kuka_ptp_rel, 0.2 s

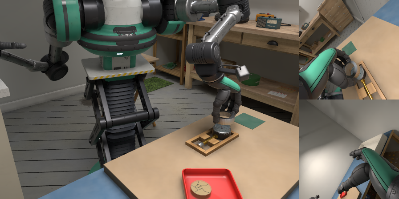R joints -30 3 65 143 -70 48 -143, 318 -386 1099, 70 71 10, 71 -70 4, 96, tips 15 -12 123, 21 106 124, 4 106 125, -13 107 122, -28 104 102. L joints 107 20 -112 79 90 -109 159, 521 158 908, -1 0 -100, 24 -97 -1, 51, tips 14 -12 124, 21 -78 125, 4 -78 126, -12 -71 122, -28 -73 109. Torso joints 237. Base. Camera 1026 -291 1248, -84 36 -41, 39 92 1

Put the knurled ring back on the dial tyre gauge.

L: PTP_REL {A1 0.37, A2 -1.41, A3 -1.92, A4 -1.20, A5 1.49, A6 1.60, A7 0.84}
L: GRIP(35.8)
